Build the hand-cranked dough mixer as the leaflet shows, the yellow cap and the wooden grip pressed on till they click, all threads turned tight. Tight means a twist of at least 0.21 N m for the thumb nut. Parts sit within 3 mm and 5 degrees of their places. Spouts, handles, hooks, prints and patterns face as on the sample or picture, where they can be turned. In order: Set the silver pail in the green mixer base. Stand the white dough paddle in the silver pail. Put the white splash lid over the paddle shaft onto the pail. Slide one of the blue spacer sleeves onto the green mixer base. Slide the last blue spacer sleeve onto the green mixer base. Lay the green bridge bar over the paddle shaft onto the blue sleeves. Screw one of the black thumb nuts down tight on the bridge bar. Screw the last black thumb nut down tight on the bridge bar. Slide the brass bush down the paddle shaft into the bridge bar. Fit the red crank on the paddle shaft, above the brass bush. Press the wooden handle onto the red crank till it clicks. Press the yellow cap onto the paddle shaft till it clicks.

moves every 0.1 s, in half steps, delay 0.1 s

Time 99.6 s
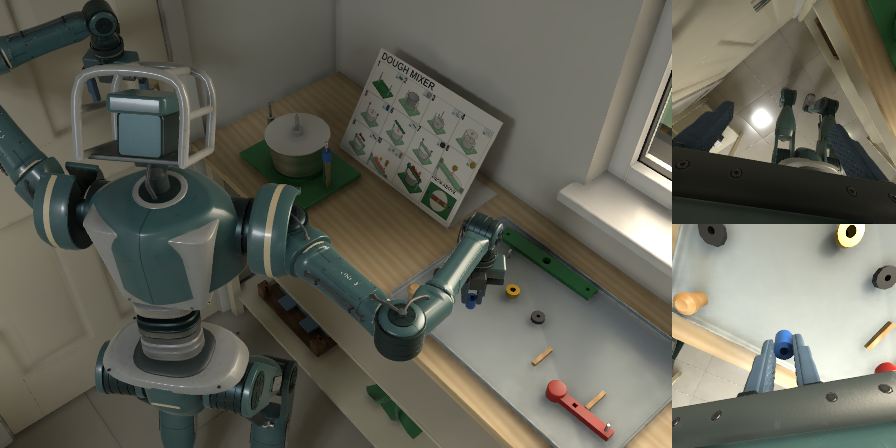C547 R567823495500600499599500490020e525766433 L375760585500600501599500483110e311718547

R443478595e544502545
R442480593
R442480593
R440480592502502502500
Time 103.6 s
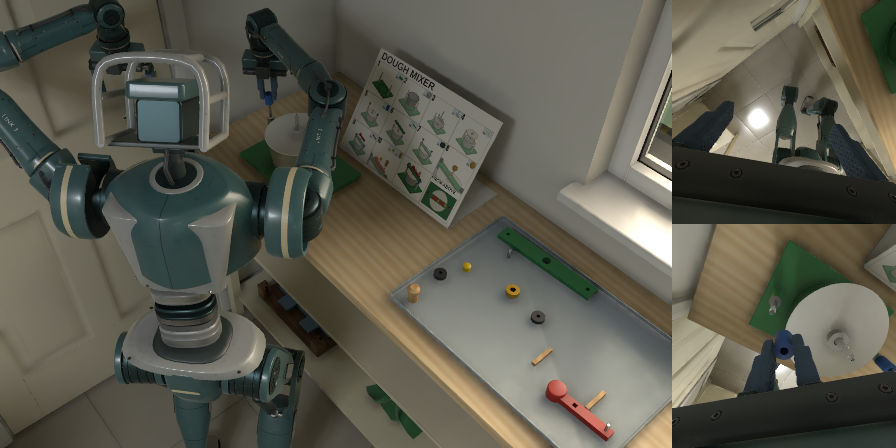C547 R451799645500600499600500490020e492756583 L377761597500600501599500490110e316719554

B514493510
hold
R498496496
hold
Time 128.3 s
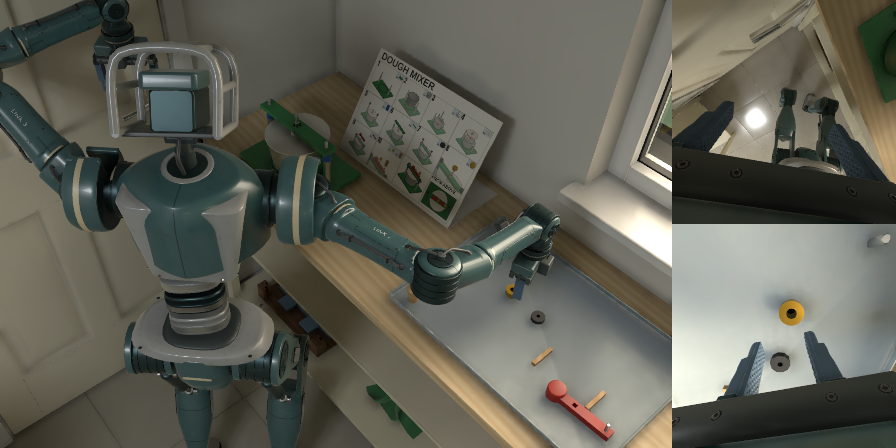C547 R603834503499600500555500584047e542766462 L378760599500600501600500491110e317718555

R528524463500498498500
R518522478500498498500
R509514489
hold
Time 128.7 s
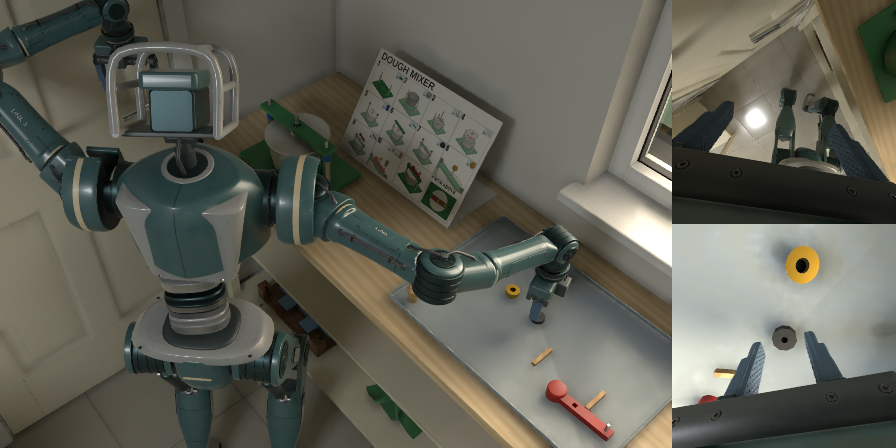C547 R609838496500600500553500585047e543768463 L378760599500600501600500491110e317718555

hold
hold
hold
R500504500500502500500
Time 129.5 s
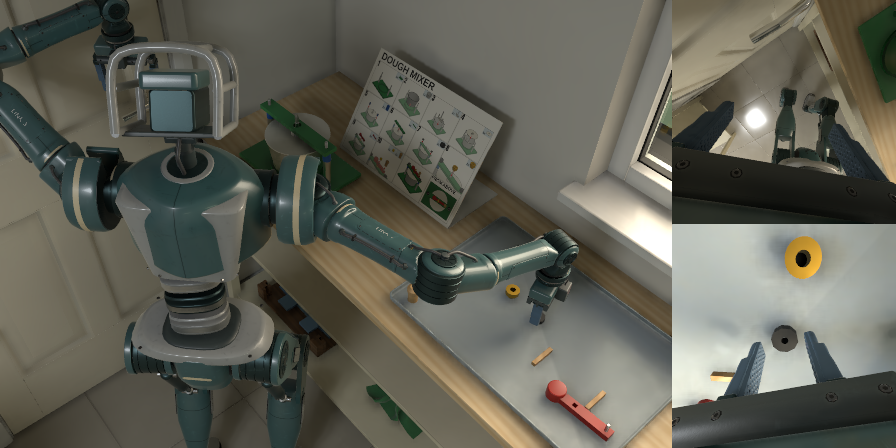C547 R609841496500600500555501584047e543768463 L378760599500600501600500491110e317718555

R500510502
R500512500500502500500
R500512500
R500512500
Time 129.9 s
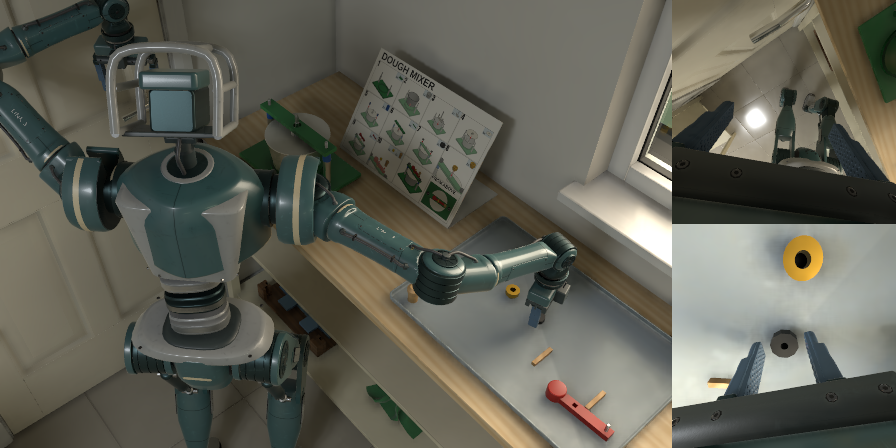C547 R609843496500600500556501583047e544769464 L378760599500600501600500491110e317718555

R500510500
R500508500
hold
hold
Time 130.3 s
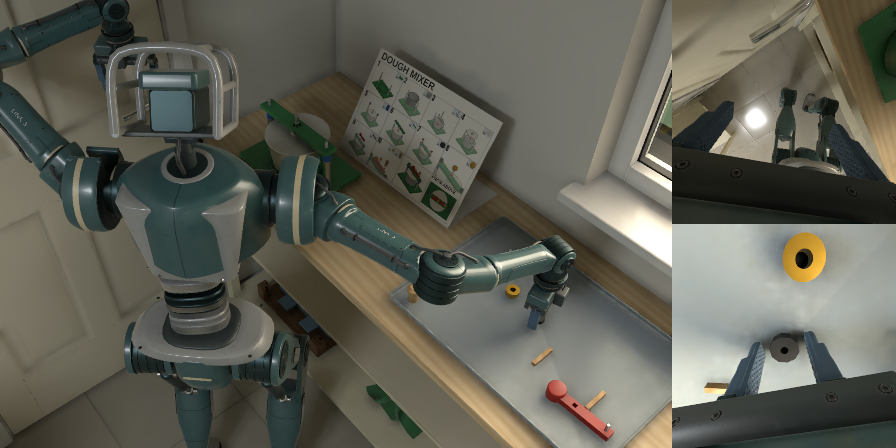C547 R609845496500600500556501583047e544769464 L378760599500600501600500491110e317718555

R500498500500500500460
R500498500500500500460
R500500498500500500460
R500500498500500500467
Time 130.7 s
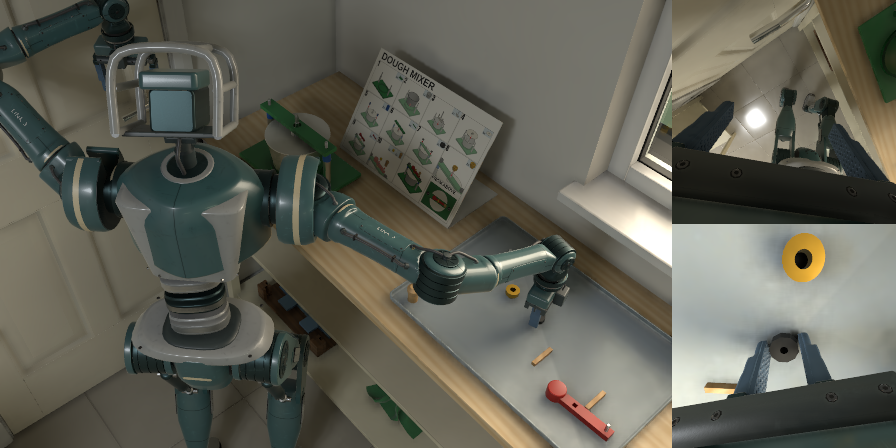C547 R609845496500600500556500583030e544769464 L378760599500600501600500491110e317718555

hold
hold
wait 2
R498482504500498500500e498500496
R493462511500496500500e495494493
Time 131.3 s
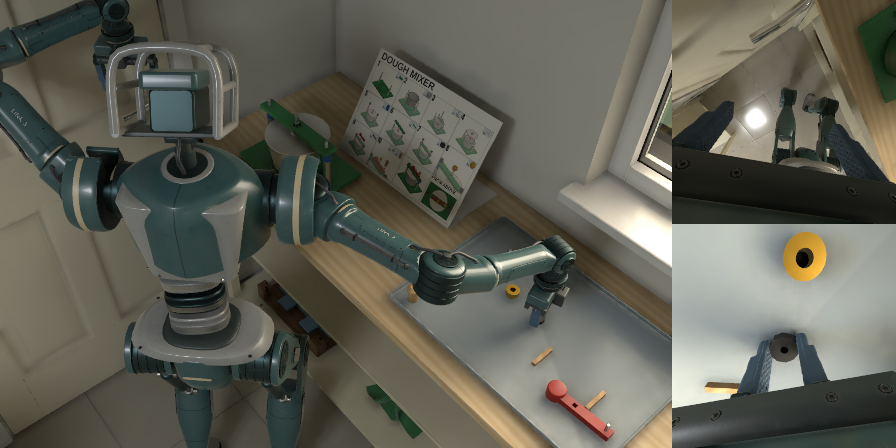C547 R609843496500600500555500583029e544769464 L378760599500600501600500491110e317719555

R479458527500490500500
R465464542500484500500
R451470560500478500500
R440472573500472500500
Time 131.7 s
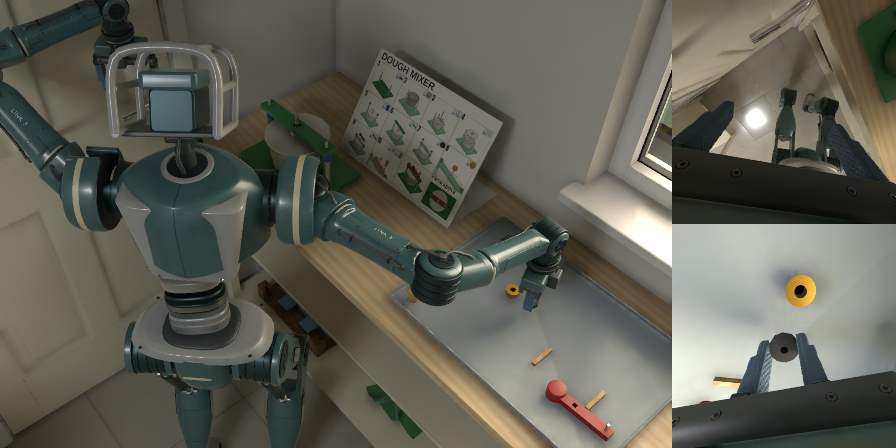C547 R601835505500600499546500589029e542766461 L378760599500600501600500491110e317718555

R435476578500470500500e500494500
R433478578502470502500e500500500
R431476581502470502500e507496509
R433476578500470502500e514496516
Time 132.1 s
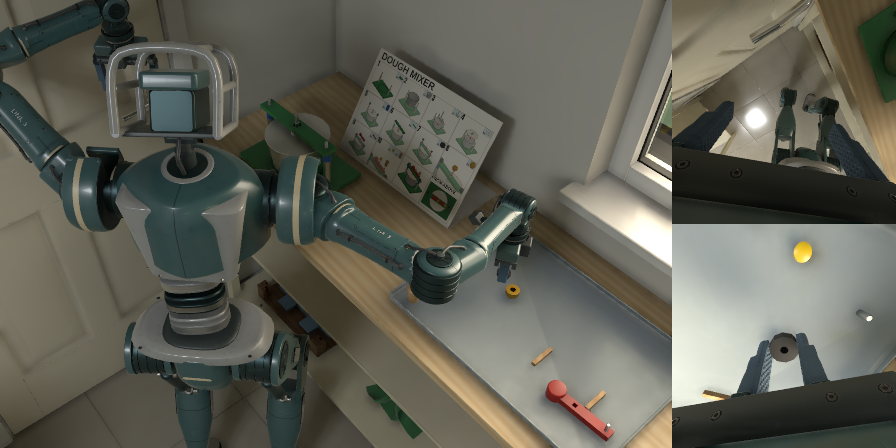C547 R587830521501600500525500597029e542764462 L378760599500600501600500491110e317718555

R433478578500470502500e516500520
R431478579500468500500e519498524
R429478579500468500500e524500533
R430476577500470502500
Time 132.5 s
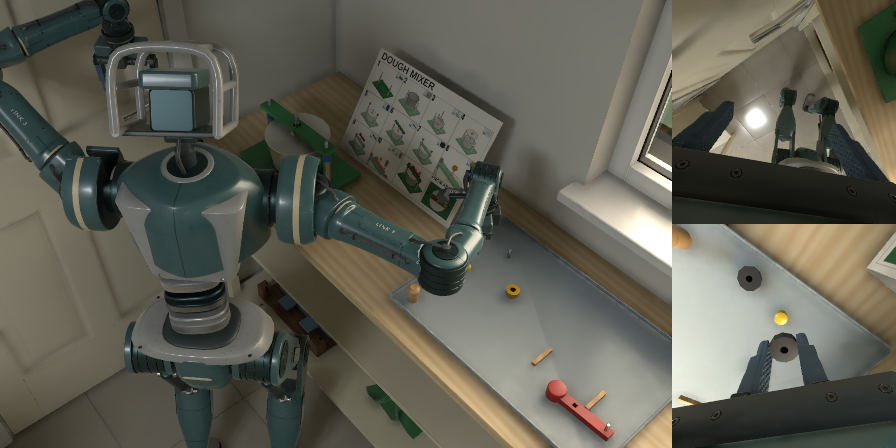C547 R572825538501600499501501600029e546764467 L378761599500600501600500491110e317718555

R430476577500470502500
R430476577500470502500
R428478577500470502500
R428478575500470500500
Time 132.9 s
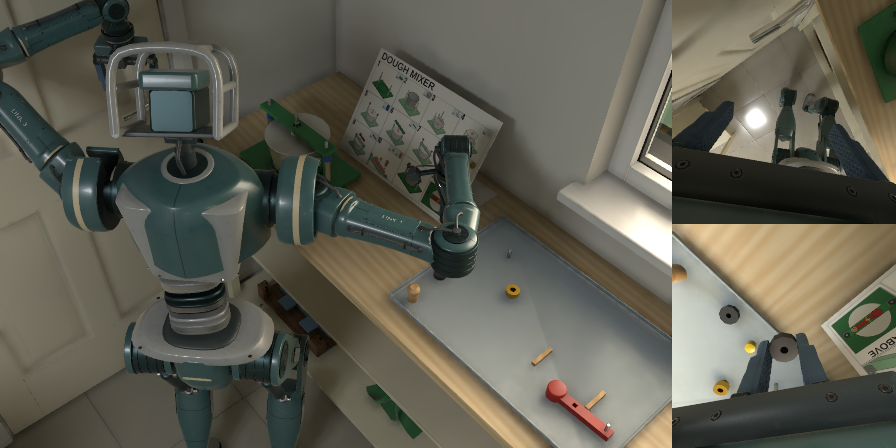C547 R558820552500600499482501598029e551764476 L378760599500600501600500491110e317718555

R426476577502468500500
R426476577502468500500
R426478575500470502500
R426478573500470502500
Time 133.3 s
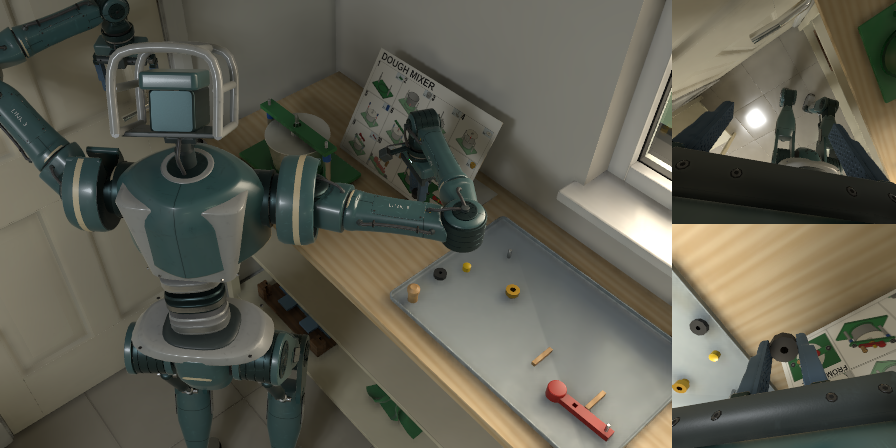C547 R540815570501600500457500590029e559765497 L378760599500600501600500491110e317718555

R428476573500470500500
R428476573500470500500
R426476573500470500500e496496605 Le500500502
R424476573500468500500
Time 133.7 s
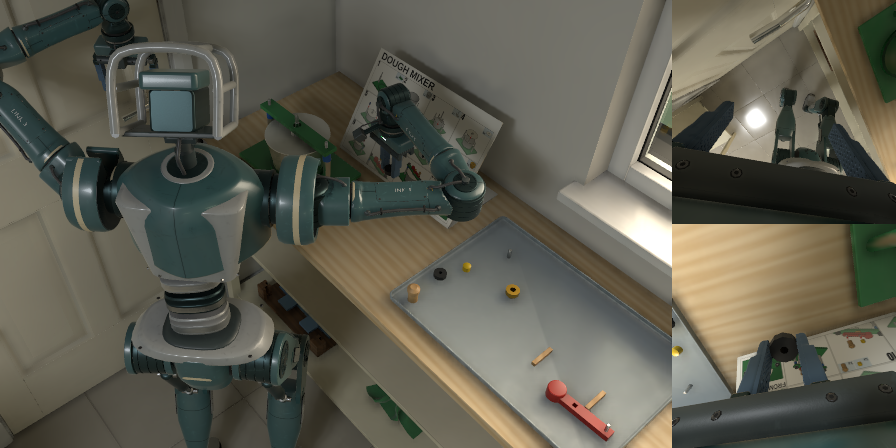C547 R526810583500600499440501580029e560766514 L378760599500600501600500491110e317718555

R424476571502468500500
R423478569502470502500
R423478569500470502500
R423478569500470500500
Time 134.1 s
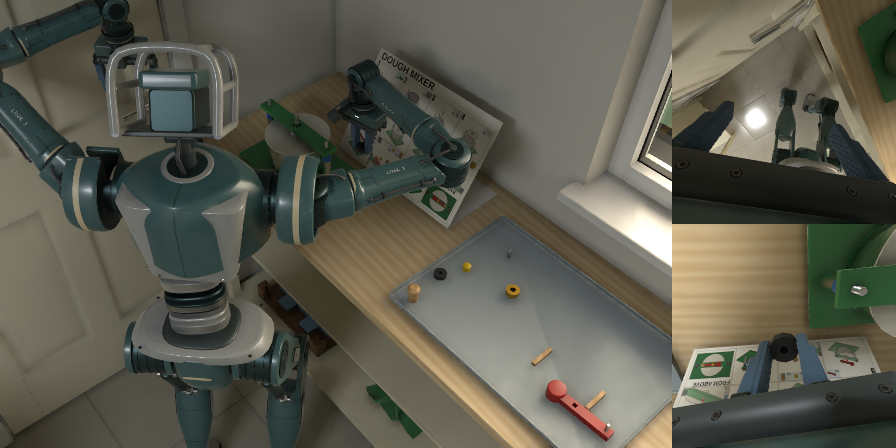C547 R508804600500600500421500562029e553764542 L378760599500600501600500491110e317718556

R422476570502470500500
R423476569502470500500
R423476569500470500500e437478582
R422478570500468500500
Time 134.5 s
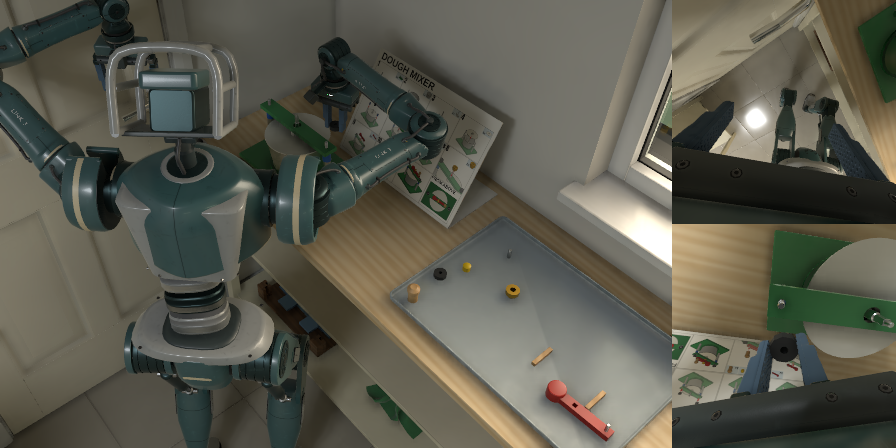C547 R491799615501600500409501542029e541761562 L378760599500600501600500491110e317719556

R421478568502468500500
R421480568502468500500
R421482568502470500500
R420484570502470500500
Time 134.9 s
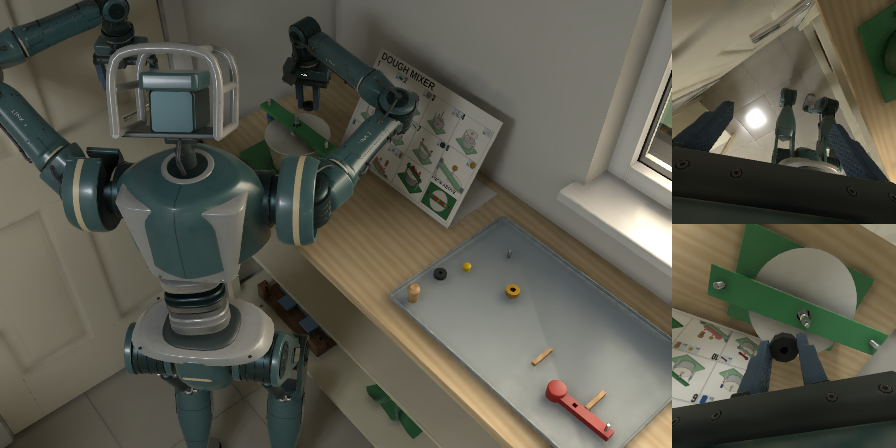C547 R473795629501600500402501520029e523757576 L378760599500600501600500491110e317719556

R421486568502470502500
R425488563500470502500
R432492556500474500500
R443496547502478500500
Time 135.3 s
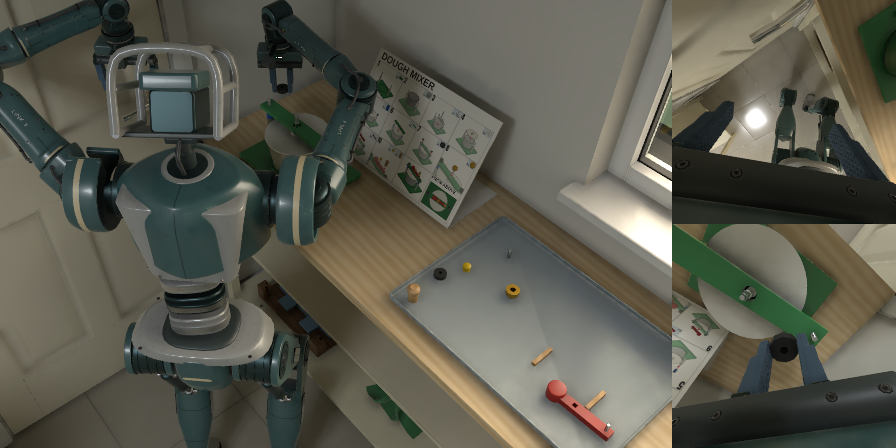C547 R457792643500600499400500498029e502754585 L378760599500600501600500491110e317719556

R460506535502484500500
R476514523502490500500
R489512511
hold
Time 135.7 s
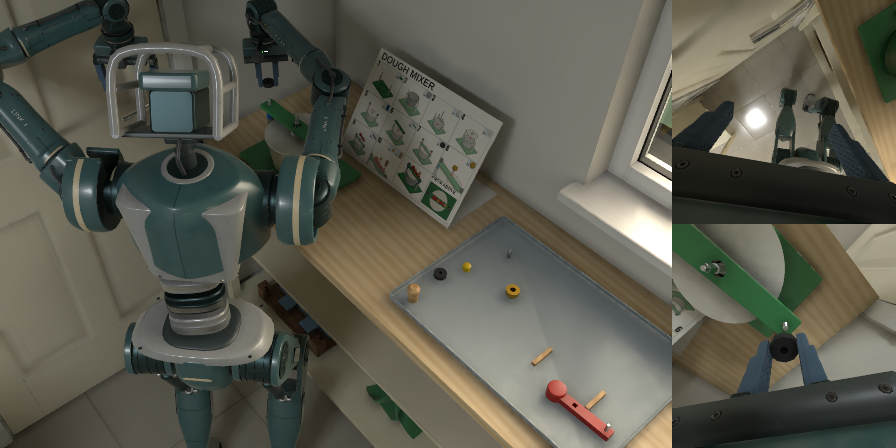C547 R450794648500600500401500490029e492754587 L378760599500600501600500491110e317719556

hold
hold
R502502500
R500506500
R500510498
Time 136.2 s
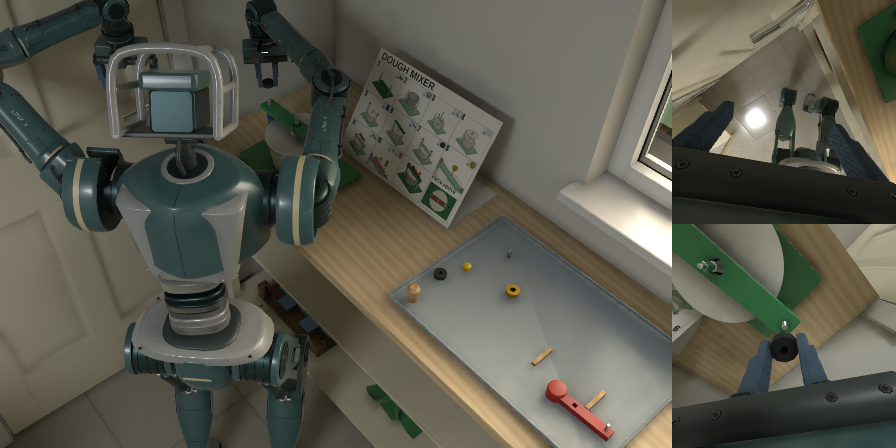C547 R451794648500600501401500490029e493754587 L378760599500600501600500491110e317719556

R500512498
R502512500
R500512500500500502500
R500512500
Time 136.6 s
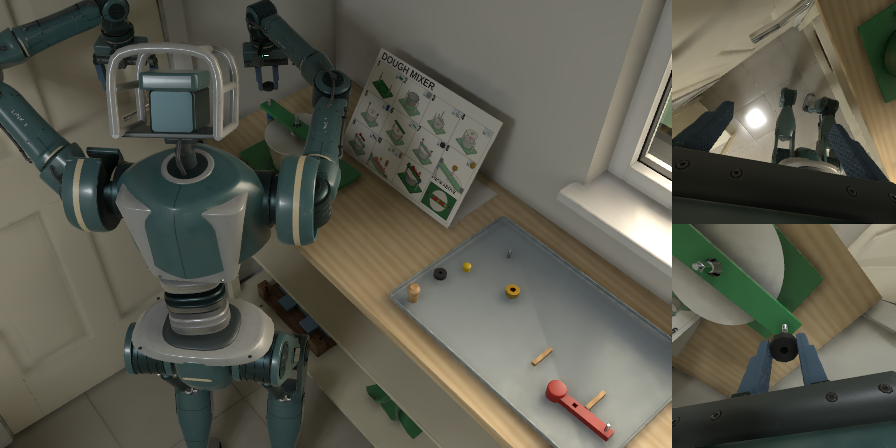C547 R451797648500600501401500490029e494756587 L378760599500600501600500491110e317719556

R500510500
R500510500
R498510498
R500512498
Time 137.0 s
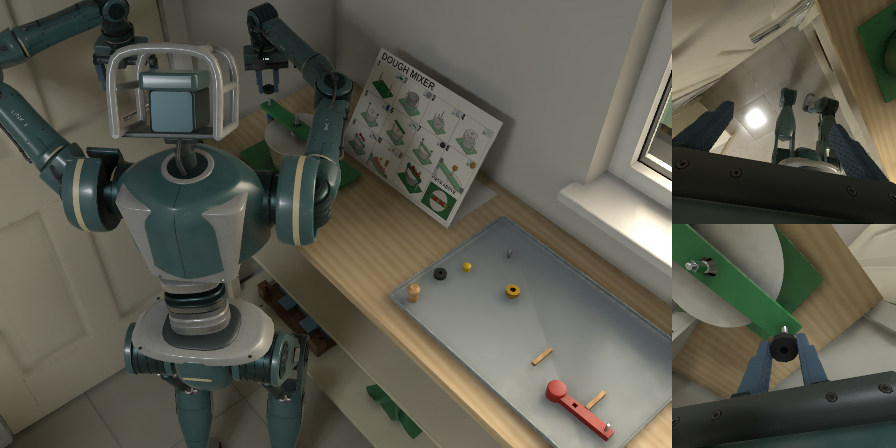C547 R450799648499600501401499490029e494757587 L378760599500600501600500491110e317719556

R500510500
R500510500
R500512500
R500512498500500502500
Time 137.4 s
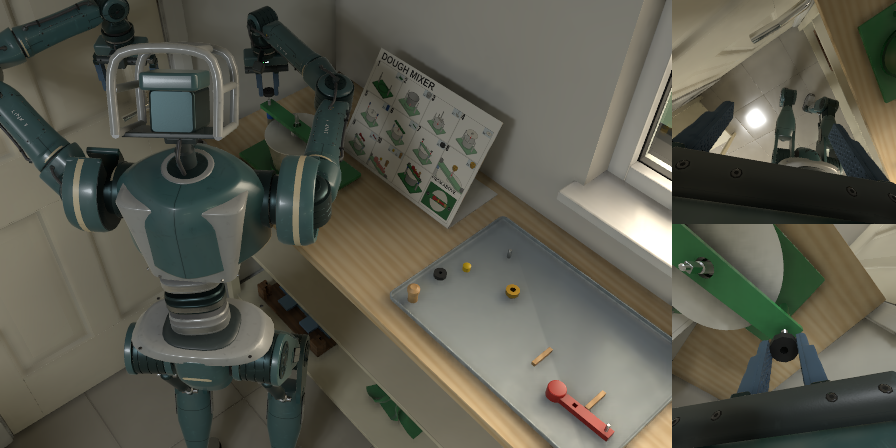C547 R450801648499600501401499490029e495758587 L378760599500600501600500491110e317719556

R500510500
R500510500
R500510500
R500510500
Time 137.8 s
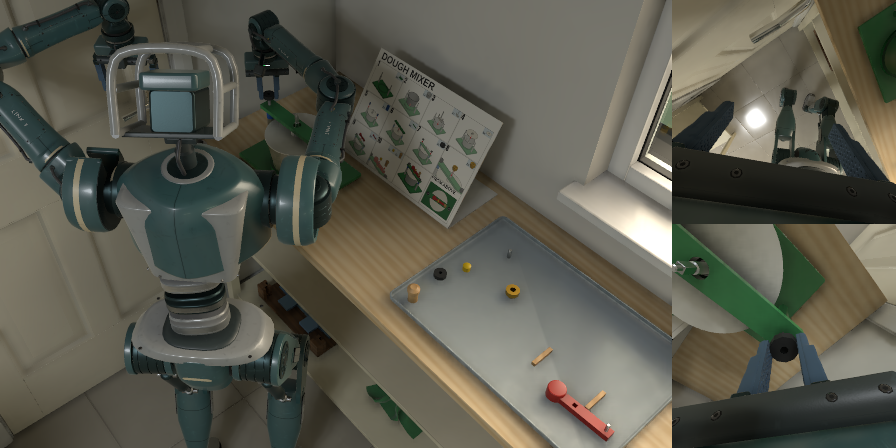C547 R450804647498600501401499490029e496760587 L378760599500600501600500491110e317719556

R500512500
R500512500
R500512500
R500512500
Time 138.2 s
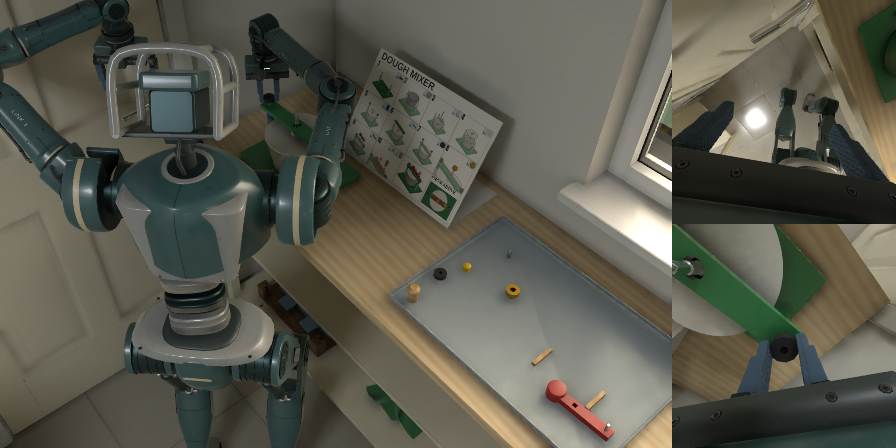C547 R450806648498600501401498490029e496761587 L378760599500600501600500491110e317719556

R500510500
R502510500
R502514500
R500500500
hold
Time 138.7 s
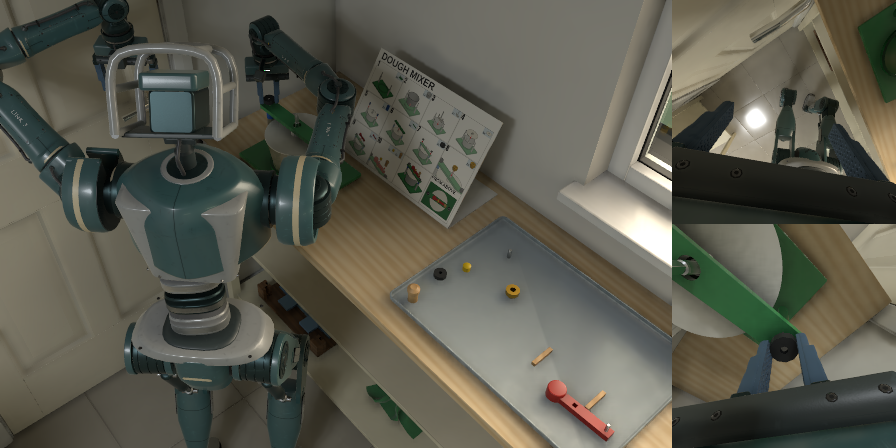C547 R450807648498600501401498490029e496762587 L378760598500600501600500491110e317719556

hold
hold
hold
hold
R502500500500506500500
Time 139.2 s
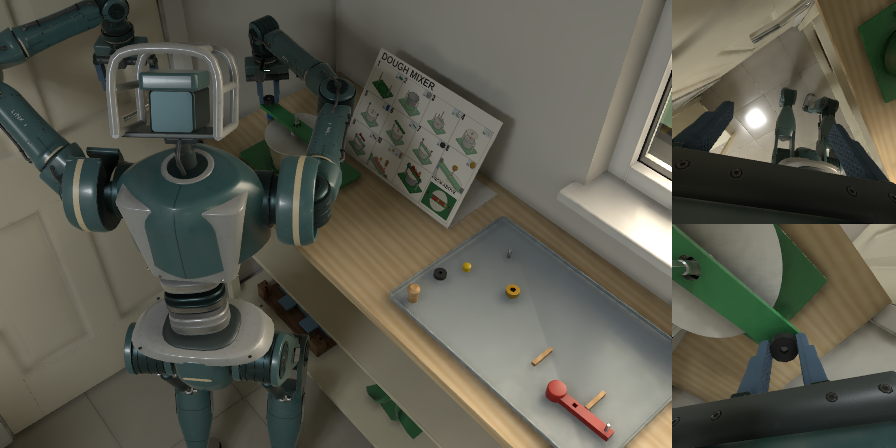C547 R450807648498600501401498490029e496762587 L378760599500600501600500491110e317719556

R502502500498536500500
R502504500498566500500
R502506500498586500500
R502506498498592502500
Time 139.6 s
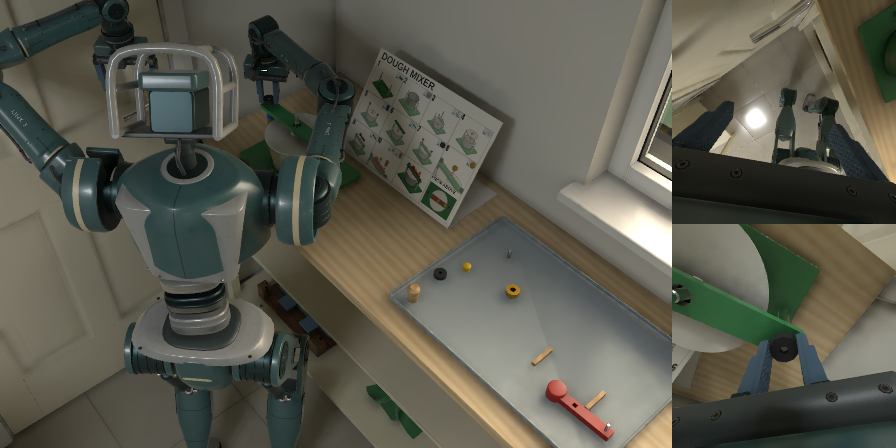C547 R450807648499600501405499531029e496761587 L378760599500600501600500491110e317719556

R502506498498596502500
R502506498496598502500
R502506498496598504500
R502504498498598504500
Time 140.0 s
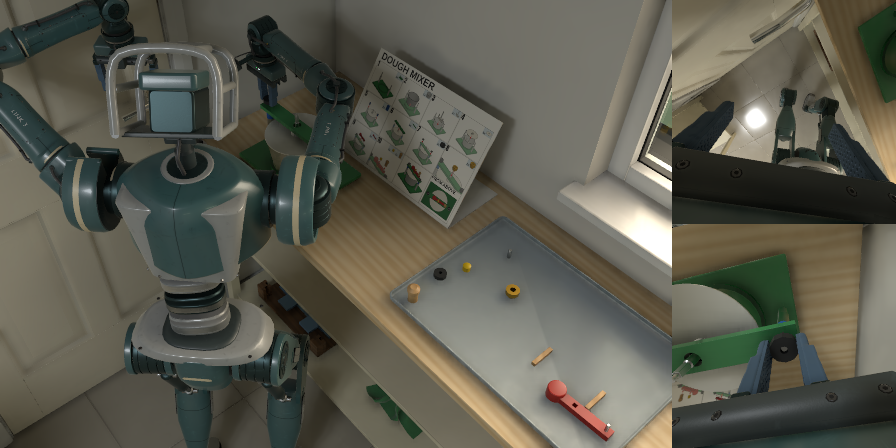C547 R450807648499600501440499580029e495761587 L378760599500600501600500491110e317719556

R502504498498598504500
R502506498498596502500
R504506498498596502500
R504504498498598502500
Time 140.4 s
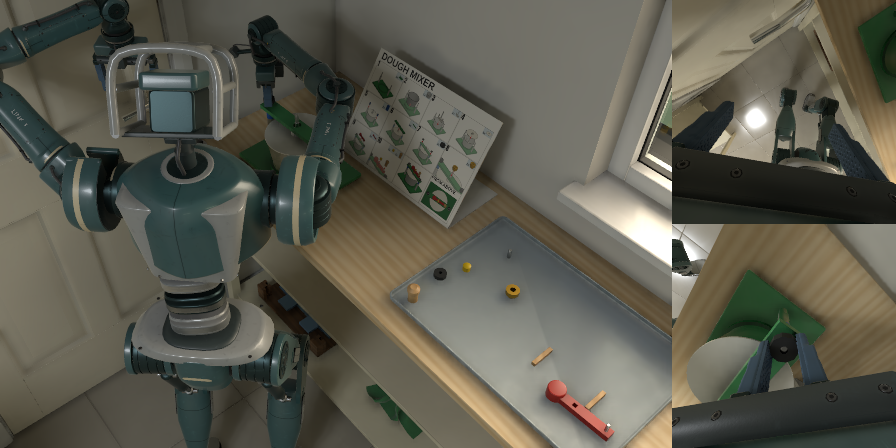C547 R450807648499600501516499599029e495762587 L378760599500600501600500491110e317719556

R504506498498600502500
R504506496498600502500
R504506496496598502500
R502504496496596502500
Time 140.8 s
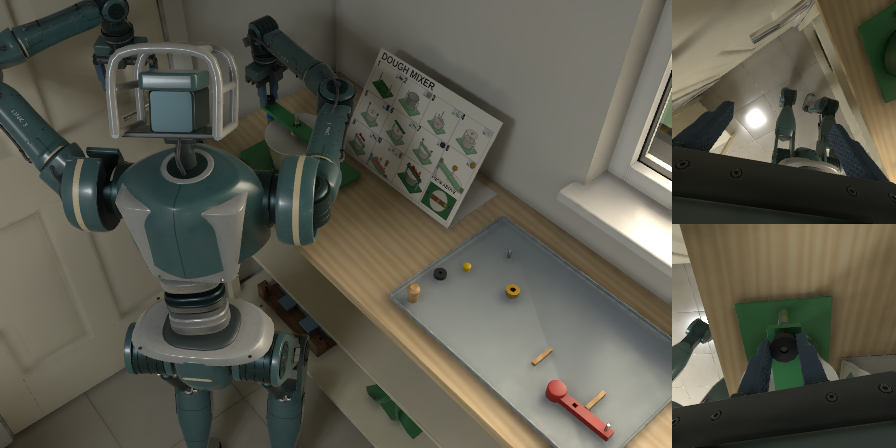C547 R450807648499600502577500563029e496762587 L378760599500600501600500491110e317719556

R502506496496598502500
R502506496496598504500
R502504496496596504500
R502504496496596504500
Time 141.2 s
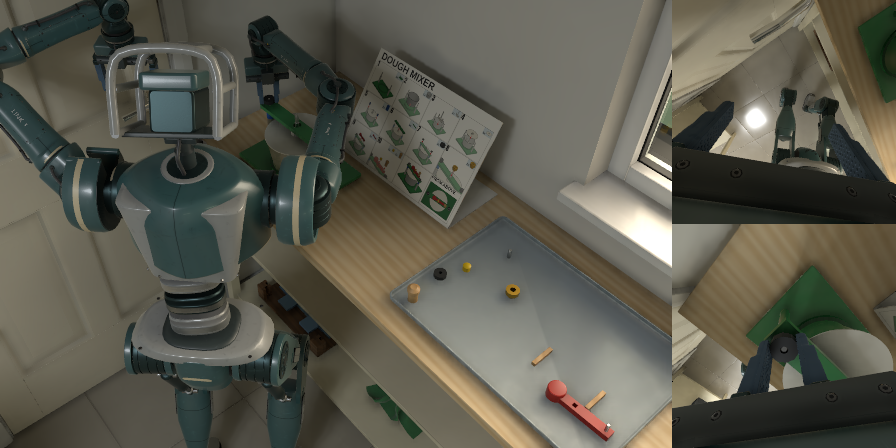C547 R450807648499600502600501498029e496762587 L378760599500600501600500491110e317719556

R502506496496598504500
R502506496496598504500
R500504496496598504500
R500504496496596504500
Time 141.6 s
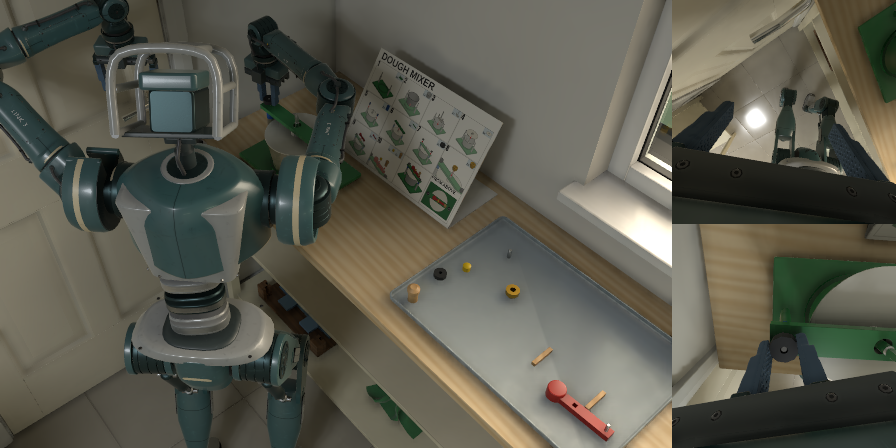C547 R450808648500600502573501432029e496762587 L378760599500600501600500491110e317719556

R500506496497596506500
R500506496499596506500
R500506496498598504500
R500504496498596504500
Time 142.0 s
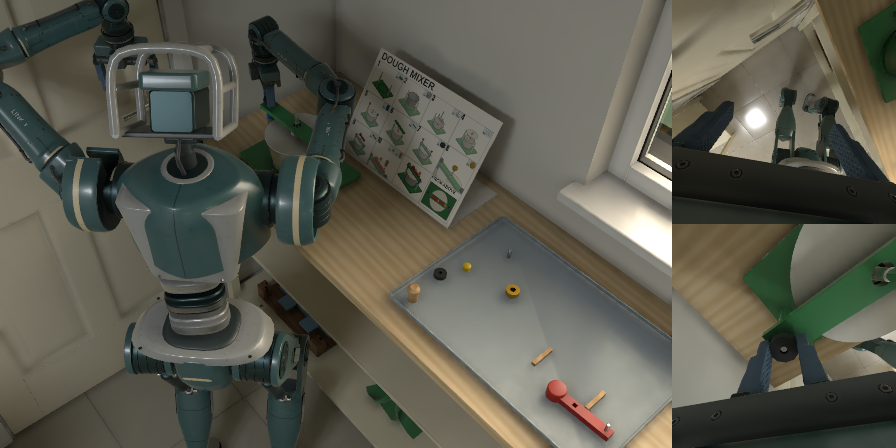C547 R450808648499600502511502401029e496762587 L378760599500600501600500491110e317719556

R500504498498592504500
R500504498498584504500
R500506498498558502500
R500504498498526502500
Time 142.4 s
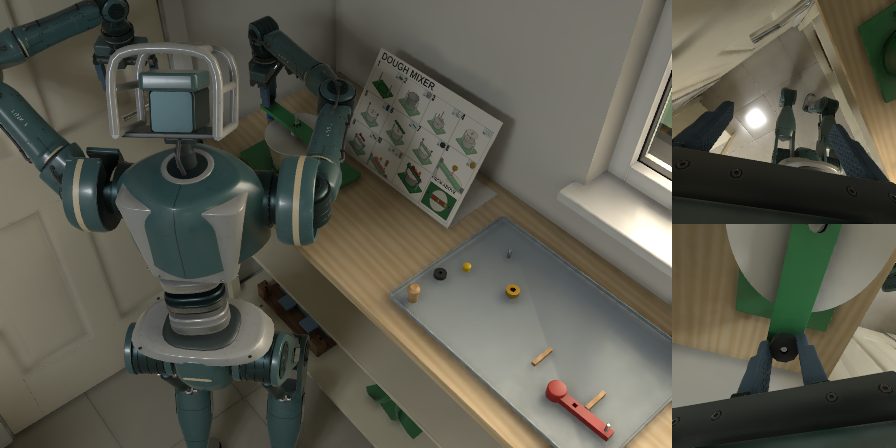C547 R450808648499600502455501411029e496762587 L378760599500600501600500491110e317719556

hold
hold
R500500500500500500500
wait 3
R500500500500500500510
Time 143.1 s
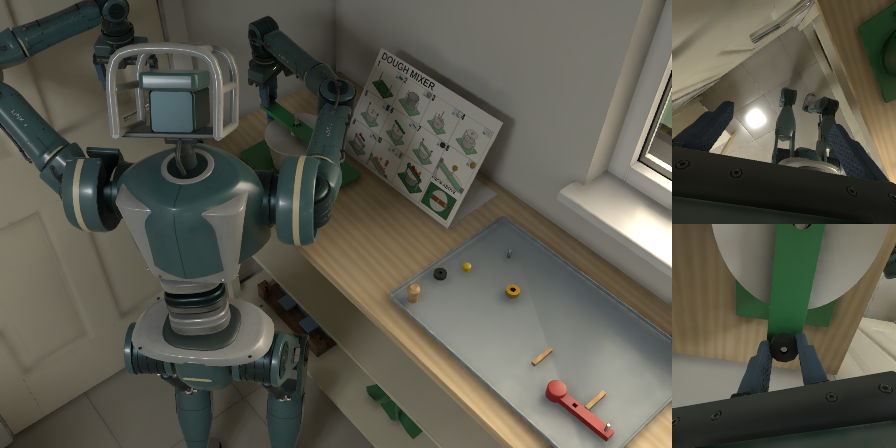C547 R450808648499600502453501412029e496762587 L378760599500600501600500491110e317719556

hold
hold
hold
R500500500500494500500
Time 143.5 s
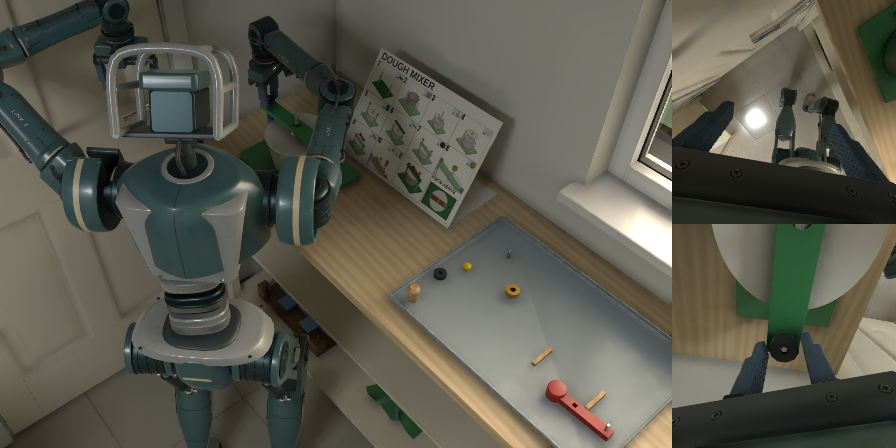C547 R450808648499600502453501412039e496762587 L378760599500600501600500491110e317719556

R500502498498468500500
R500504498500436500500
R500504498500412500500
R500502500500400498500
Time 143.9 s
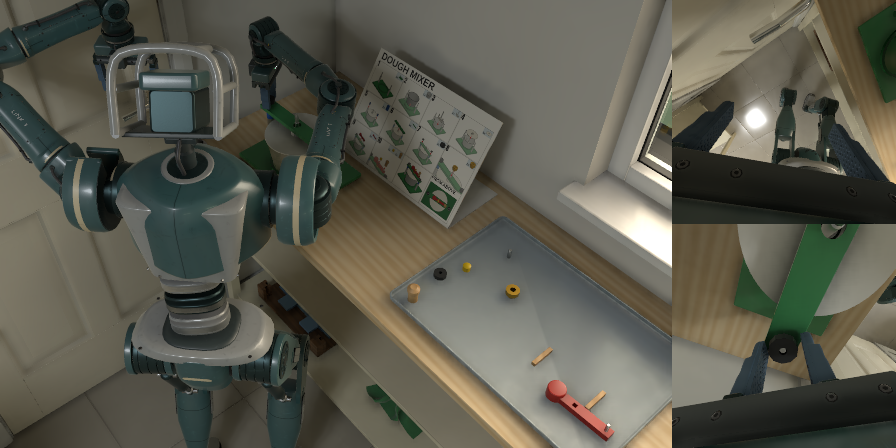C547 R450808647498600501492501400039e496762587 L378760599500600501600500491110e317719556

R500500500502396498500
R500500500502394498500
R502500500502396498500
R500500500502396498500
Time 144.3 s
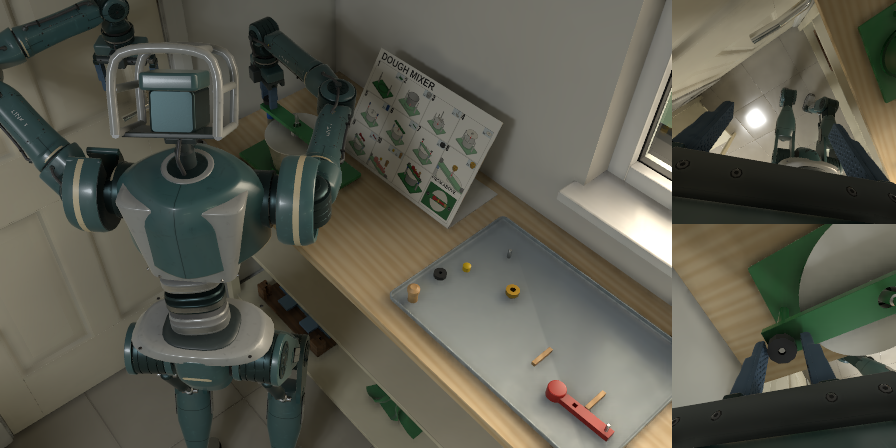C547 R451808647499600501564501423039e496762587 L378760599500600501600500491110e317719556

R500500502502394498500
R500500502502394496500
R500500500502394498500
R500500500500394498500
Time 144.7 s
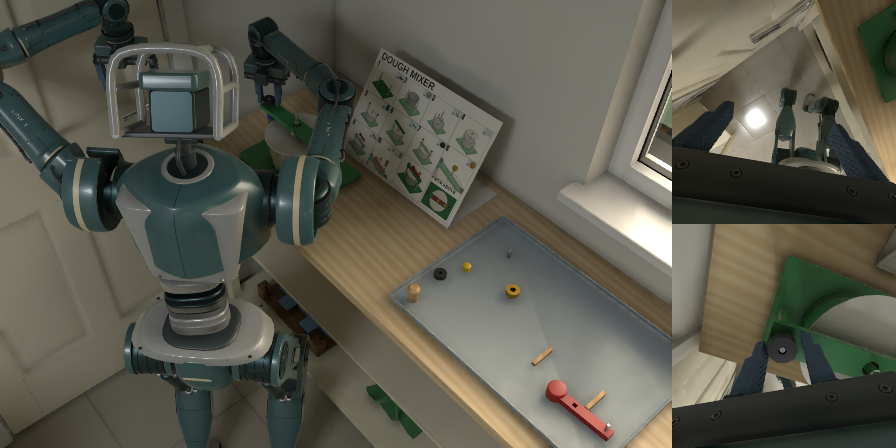C547 R450808648500600502600500490039e496762587 L378760599500600501600500491110e317719556

R500500500500394498500
R498500500502396498500
R500500500502396498500
R502500500502394498500
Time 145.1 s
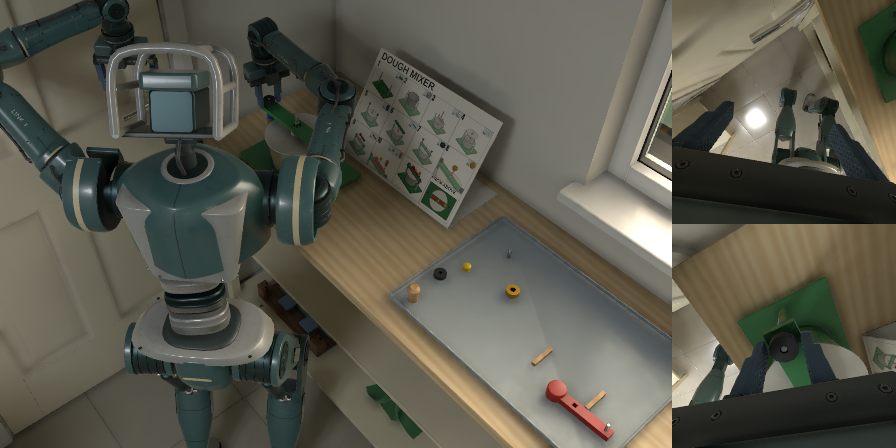C547 R450808648500600502578499563039e496762587 L378760599500600501600500491110e317719556

R500500500502394498500
R500500500500394498500
R500500500500394498500
R498500500502396498500
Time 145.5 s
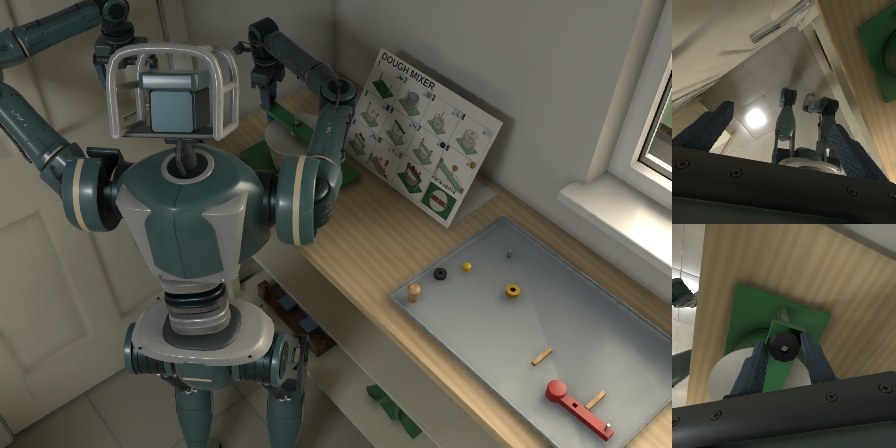C547 R451808648499600502511498599039e497762587 L378760599500600501600500491110e317719556

R500500500502394498500
R500500500502394498500
R500500500500394498500
R500500500500396498500
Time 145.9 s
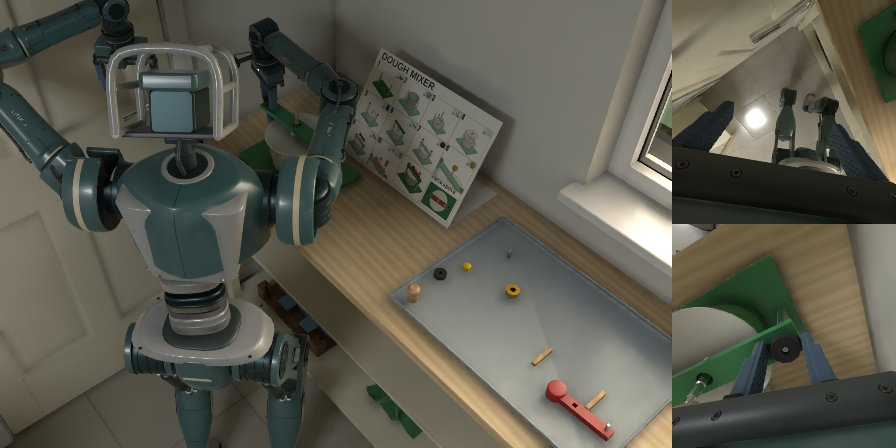C547 R450808648499600503446497584039e497762587 L378760599500600501600500491110e317719556

R500500500502394498500
R500500500502394498500
R500500500502394498500
R500500500500396498500
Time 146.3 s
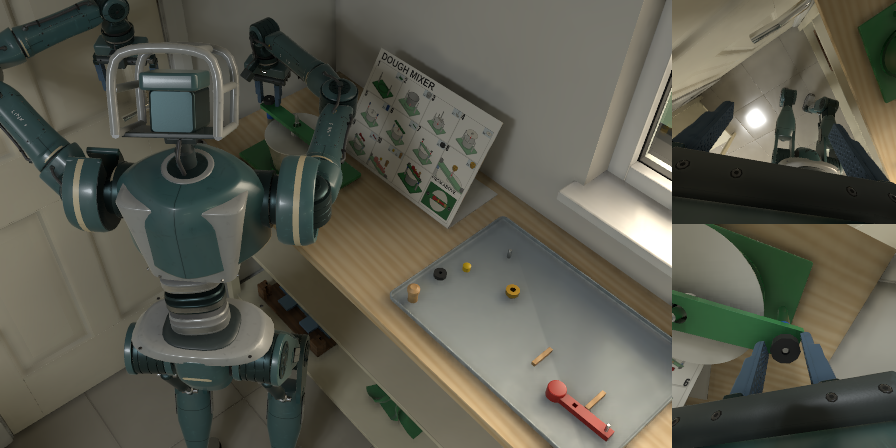C547 R450808648498600502401498512039e497762587 L378760599500600501600500491110e317719556

R500500500500404498500
R500500500502420498500
R500500500502454498500
hold
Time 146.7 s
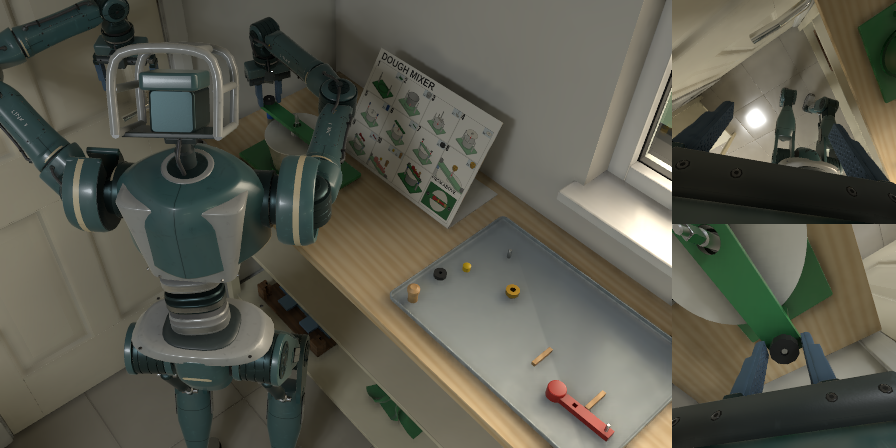C547 R450808648498600502410499457039e497762587 L378760599500600501600500491110e317719556

R498500500500498500500
R500500500500500500461
R500500500
hold
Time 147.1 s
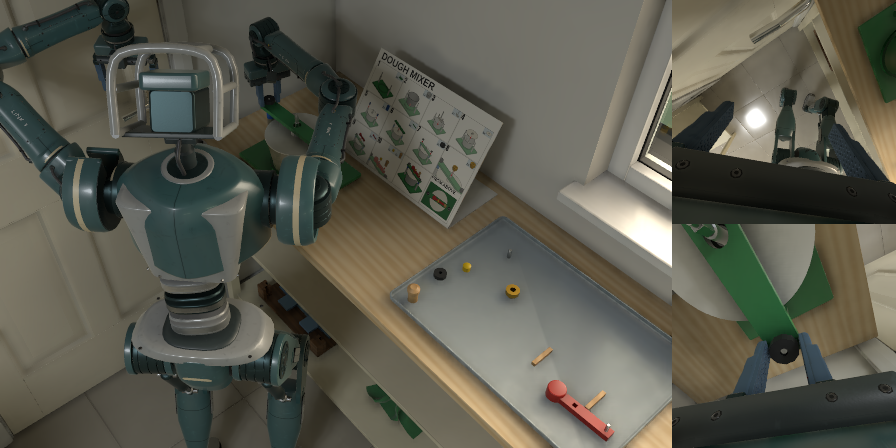C547 R450808648498600502410499456031e497762587 L378760599500600501600500491110e317719556

hold
R500500500500506500500
R500500500500532500500
R500500500498564502500
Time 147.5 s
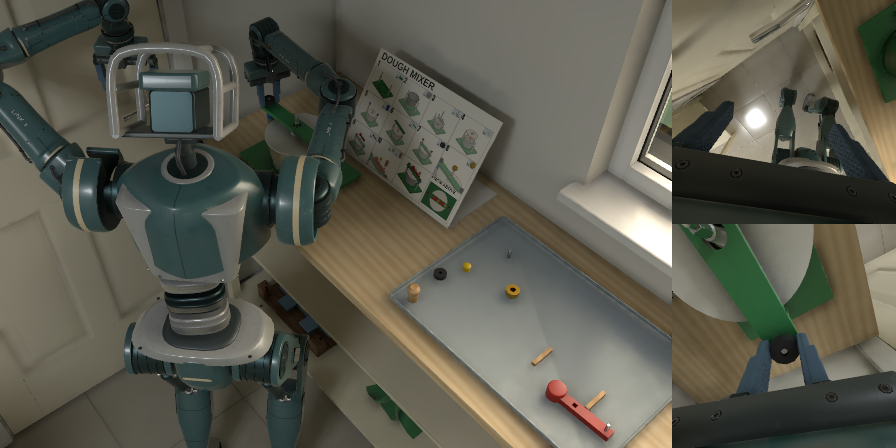C547 R450808648498600502408499460030e497762587 L378760599500600501600500491110e317719556

R500500500498586502500
R500500500498600502500
R500500500498606504500
R502500500500606504500
